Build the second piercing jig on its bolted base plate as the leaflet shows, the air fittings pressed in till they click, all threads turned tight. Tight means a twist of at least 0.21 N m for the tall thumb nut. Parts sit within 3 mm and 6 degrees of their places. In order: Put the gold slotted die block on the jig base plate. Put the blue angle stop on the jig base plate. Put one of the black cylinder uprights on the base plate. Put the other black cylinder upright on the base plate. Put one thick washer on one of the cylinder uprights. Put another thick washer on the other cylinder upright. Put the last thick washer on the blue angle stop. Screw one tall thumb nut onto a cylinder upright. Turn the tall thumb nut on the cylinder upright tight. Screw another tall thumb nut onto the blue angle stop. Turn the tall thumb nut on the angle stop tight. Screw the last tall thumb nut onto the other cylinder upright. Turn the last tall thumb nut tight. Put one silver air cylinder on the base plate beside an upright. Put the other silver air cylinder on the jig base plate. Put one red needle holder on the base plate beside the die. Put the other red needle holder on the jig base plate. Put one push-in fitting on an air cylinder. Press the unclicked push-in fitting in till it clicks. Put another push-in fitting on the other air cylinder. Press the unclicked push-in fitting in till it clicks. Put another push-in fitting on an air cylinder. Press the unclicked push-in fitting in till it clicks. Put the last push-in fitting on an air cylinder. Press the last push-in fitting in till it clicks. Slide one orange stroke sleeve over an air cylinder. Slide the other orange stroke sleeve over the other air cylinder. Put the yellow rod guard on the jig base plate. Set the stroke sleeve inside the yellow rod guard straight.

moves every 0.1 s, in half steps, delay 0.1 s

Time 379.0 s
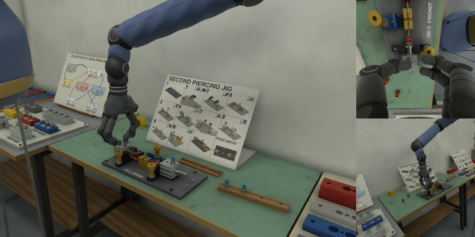C520 R450605493501600501434501425019t500479657i515521661m485520660e542474462

R498522498
Rt500497505
Rt500496507
R495506493t500495508
R495494493t500494509
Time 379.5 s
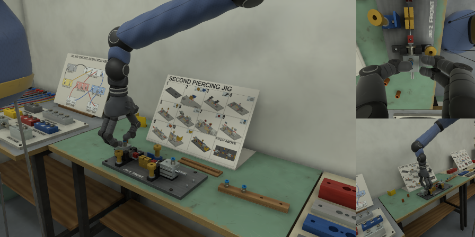C520 R450606494501600502433502425017t500481653i515520660m485520660e541475462

R495488493t500494508e507490495
R497484495t500494506e507488495
R498486498e507488495
Rt500499500e505496495
Rt500503496
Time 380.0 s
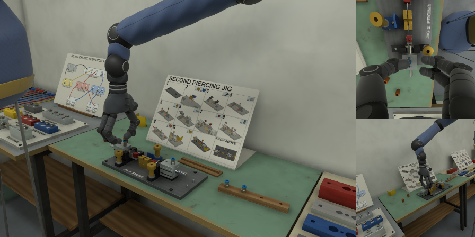C520 R450603493501600501434501425023t500474663i515520660m485520660e542473462

hold
R498494500
R503476496t500501499
R514462490
R546470474
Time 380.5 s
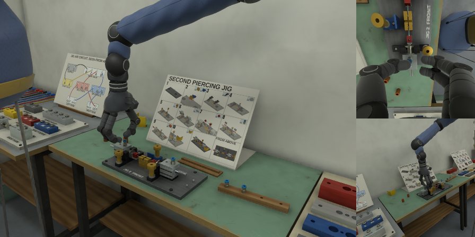C520 R450601493501600500434501425020t500478659i515520660m485520660e543471461

R579488458e564480416
R599496449
R608498445
R610498443
R610498443500502500500e562484363
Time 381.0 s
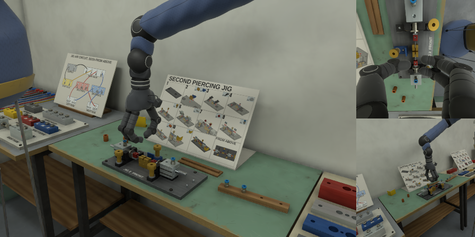C520 R476597480501600501434501425020t500478659i515520660m485520660e563466430

R610498443e554480362
R610498443e544482362
R610496445
R612496446
R612498444
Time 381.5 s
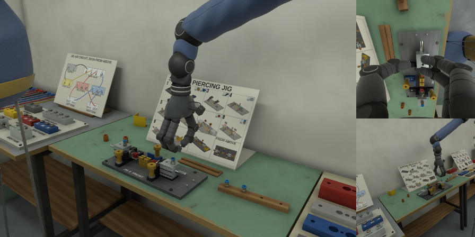C520 R505597466500600501433501426020t500478659i515520660m485520660e573462399

R610498443500500500500
R610496443500502500500
R608498445
R596514453
R576532461
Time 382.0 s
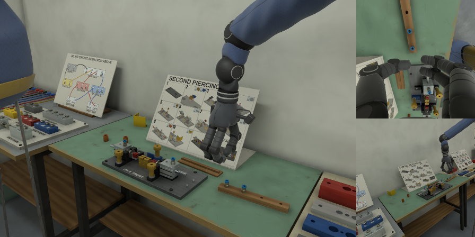C520 R537597450500600500433500426020t500478659i515520660m485520660e576459364

R545544476e501498486
R518544489e500502508
R504524499
hold
hold
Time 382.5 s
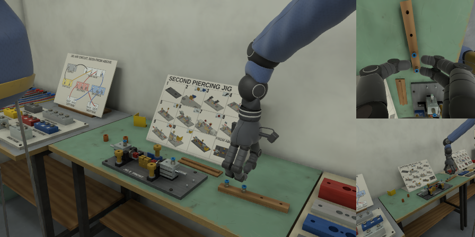C520 R549608445500600500432500426020t500478659i515520660m485520660e575460359

R496496497
hold
hold
hold
hold
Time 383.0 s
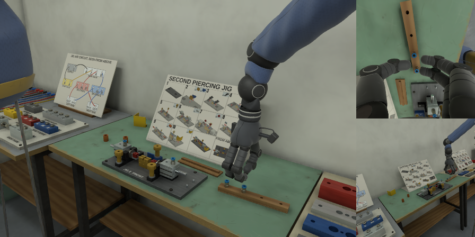C520 R549608444501600500432501426020t500478659i515520660m485520660e575460359

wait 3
R496496499
hold
hold
R498496500
hold
R498500500
R502520502t500503498i500498499m500497499
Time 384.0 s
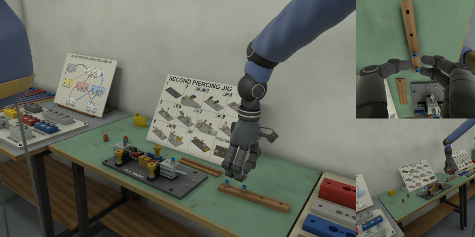C520 R549608445501600500432501426020t500478659i515520660m485520660e575460359

R503540505t500503500i500498500m500498500
R504546503t500504498i500497499m500496499
R500538500t500501501i500499501m500500501
R498518500t500502499i500498499m500497499
Rt500499501i500500501m500501501
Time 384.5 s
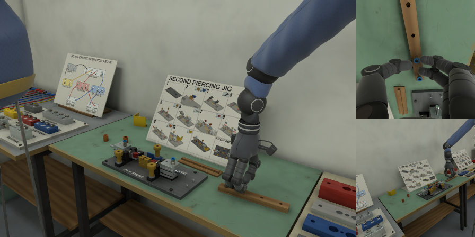C520 R550618446500600500432500426014t500481658i515518660m485517660e576463365

R496496497m500501500
hold
Rt500504500i500496500m500496500
Rt500505500i500495500m500495500
Rt500505500i500495500m500495500
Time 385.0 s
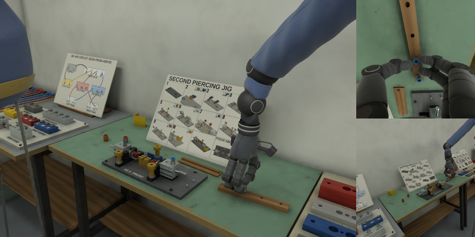C520 R550618446501600500432501426010t500483658i515516660m485516660e576463365

Rt500504500i500495500m500495500
Rt500498500i500500499m500495500
Ri500500499m500495500
Rt500501499i500498499m500500499
Rt500504498i500496499m500500499
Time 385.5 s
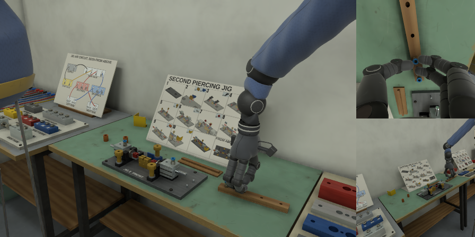C520 R550618446501600500432501426005t500484659i515514660m485509660e575463365

Rt500505498i500495499m500499499
Ri500495498m500499499
Rt500504498m500499499
Ri500494497
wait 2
R498474500
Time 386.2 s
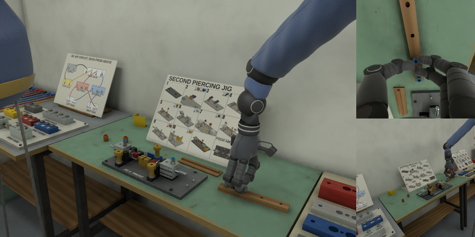C520 R550618446501600500432501426003t500485658i515514661m485508658e575463365

R496450499
R490426500
R477414506
R450414519
R419428530498500502500e503488539
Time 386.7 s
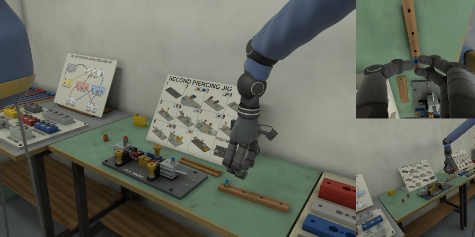C520 R547604446501600501432501426003t500485659i515514661m485508658e575460358

R399456540496498501500e504494578
R388480546e504500598
R382494545e497506611
R384496543498500502500e493508613
R384498541498500502500e485508621
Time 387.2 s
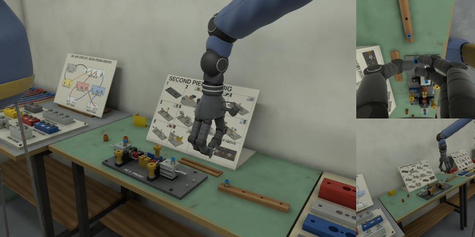C520 R520593458500600500433500426003t500485659i515514661m485508658e576459380

R387500540
R401510538498498502500
R421526530
R454540516
R481540505
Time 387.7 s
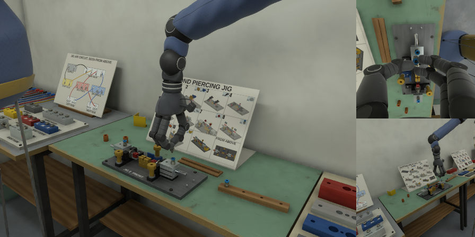C520 R493597468500600497433498425003t500485658i515514661m485508658e570463412

R494524499
R498506498
hold
hold
hold
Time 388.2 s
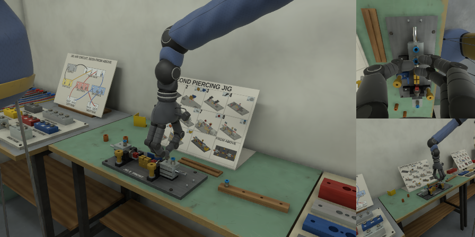C520 R490603469499600498433498425003t500485659i515514661m485508658e568467415

hold
hold
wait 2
R496498497
R496502497503500496500
R496504497
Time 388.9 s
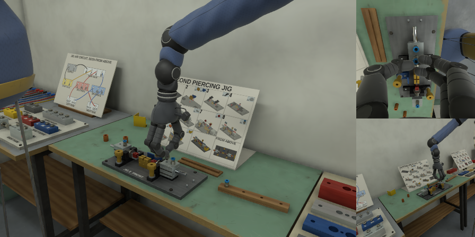C520 R490603469499600498433498425003t500485659i515514661m485508658e568467415

R496502499
R498502500
Re500494500
R496500497
R496502497
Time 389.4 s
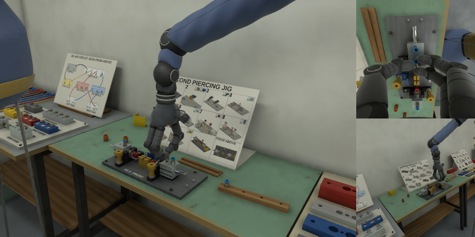C520 R490605469500600499433499425003t500485659i515514661m485508658e568467416

R498504498
R498506500
R498504500
R498500500
hold
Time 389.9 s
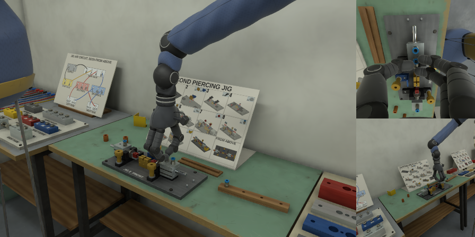C520 R490606469500600499433499425003t500485658i515514661m485508658e568468417

Rt500503499i500493496
hold
hold
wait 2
Rt500502499i500495498
Rt500501500i500499500
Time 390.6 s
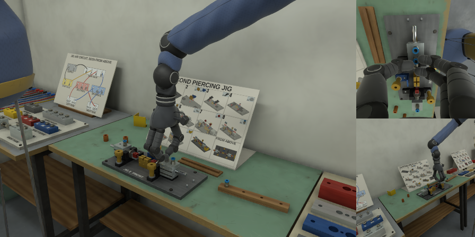C520 R490606469500600499433499425003t500485659i515514661m485508658e568468417

Rt500499500i500501500m500501500
Rt500497500i500503500m500503500
Rt500496500i500504500m500504500
R496496497t500494500i500506500m500508500
Rt500495500m500509501
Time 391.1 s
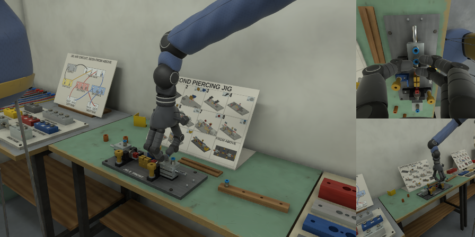C520 R490606469500600499433499425008t500483659i515516661m485510658e568468417

hold
Rm500505501
Ri500500499
hold
hold
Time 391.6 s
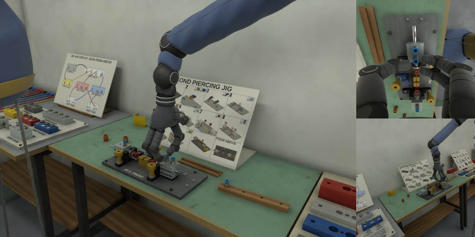C520 R490606469500600499433499425020t500478659i515521660m485520659e568468417

Rm500500501
hold
R498494500
R498484500
R497476495502500500500
R493480484
R490490476
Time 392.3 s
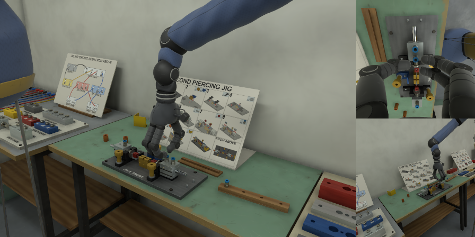C520 R490603468500600500433500425020t500478659i515521660m485520660e568467415

R490502478
R493508482
R496510491
R498510498
R498512500
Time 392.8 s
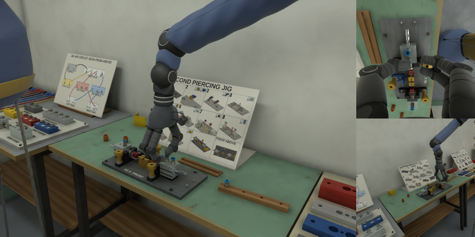C520 R489605464500600500433500425020t500478658i515521660m485520660e569468413

R498516498
R496520497
R496520497t500498505
R495518495t500497506
R495514495t500496507
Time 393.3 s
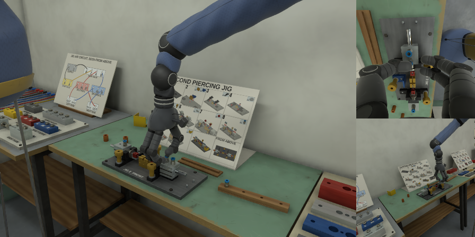C520 R489606465501600501433501425017t500481654i515521660m485520660e569469413

R493504493t500495508
R493494493t500494509
R495486495t500494508e503490494
R496484497t500495506e503486496
R496488497
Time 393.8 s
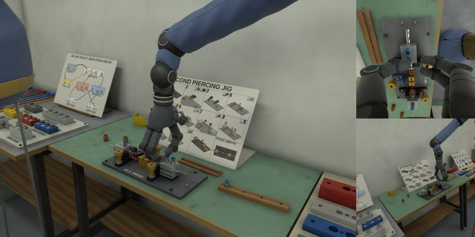C520 R489603464500600500433500425022t500476663i515521660m485520660e569467413

Rt500500499
Rt500503496
Rt500503496
R500490500t500502497
R504474499
